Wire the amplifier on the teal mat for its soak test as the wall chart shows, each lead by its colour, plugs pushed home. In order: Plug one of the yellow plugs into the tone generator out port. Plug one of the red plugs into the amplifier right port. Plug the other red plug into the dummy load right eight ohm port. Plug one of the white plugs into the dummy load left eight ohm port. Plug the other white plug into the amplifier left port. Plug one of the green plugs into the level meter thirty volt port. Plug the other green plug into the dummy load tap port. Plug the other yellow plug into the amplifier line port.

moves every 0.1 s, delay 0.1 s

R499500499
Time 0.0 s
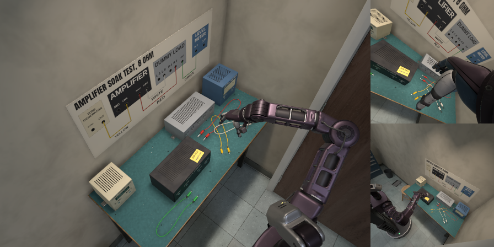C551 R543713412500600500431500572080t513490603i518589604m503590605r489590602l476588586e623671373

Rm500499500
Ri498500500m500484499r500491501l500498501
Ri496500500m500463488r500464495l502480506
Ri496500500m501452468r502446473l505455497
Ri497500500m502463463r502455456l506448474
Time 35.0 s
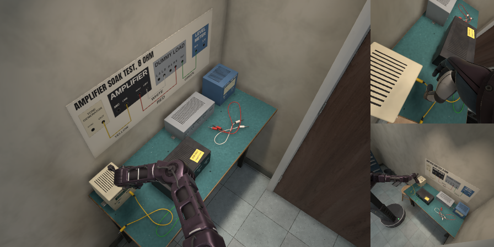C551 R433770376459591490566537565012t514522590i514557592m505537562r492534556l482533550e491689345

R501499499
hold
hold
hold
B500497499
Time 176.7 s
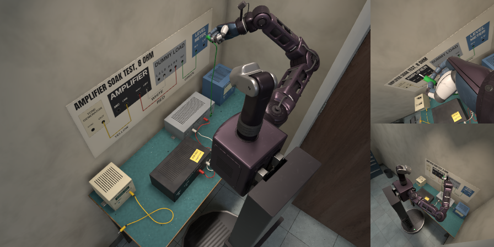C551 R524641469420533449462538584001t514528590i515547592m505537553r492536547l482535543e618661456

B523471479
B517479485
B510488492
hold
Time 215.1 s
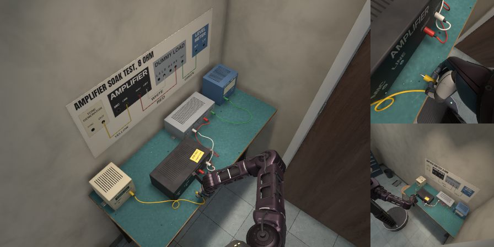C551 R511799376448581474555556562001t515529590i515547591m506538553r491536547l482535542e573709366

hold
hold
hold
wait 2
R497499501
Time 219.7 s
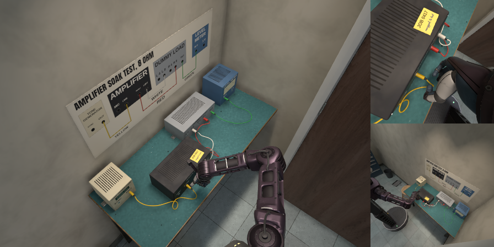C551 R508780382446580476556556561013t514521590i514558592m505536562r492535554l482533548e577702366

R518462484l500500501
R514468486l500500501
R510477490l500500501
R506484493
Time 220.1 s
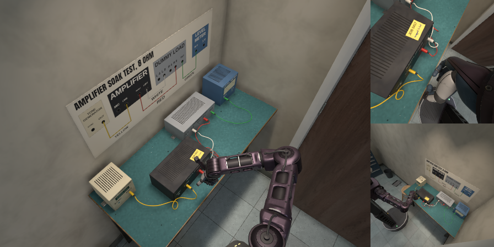C551 R514766377446580476556556561013t514521590i514558592m505536562r492534555l482533549e587697362

R503492496l501500501
hold
hold
hold
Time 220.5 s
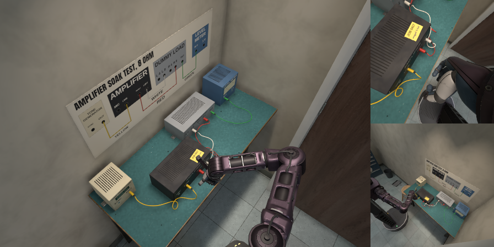C551 R515764376446580476556556561013t514521590i514558592m505536562r492534555l482533550e589696362

hold
hold
R499500499
hold
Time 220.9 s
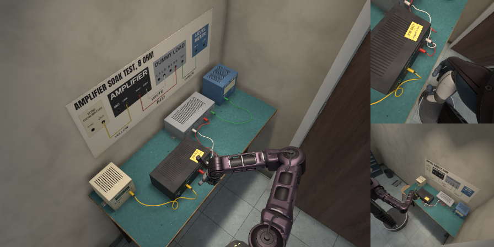C551 R515764376446580476556556561013t514521590i514558592m505536562r492534555l482533550e589696362

hold
hold
hold
hold
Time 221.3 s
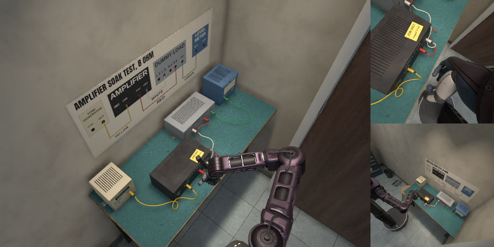C551 R515765376446580476556556561013t514521590i514558592m505536562r492534555l482533550e589696362

done
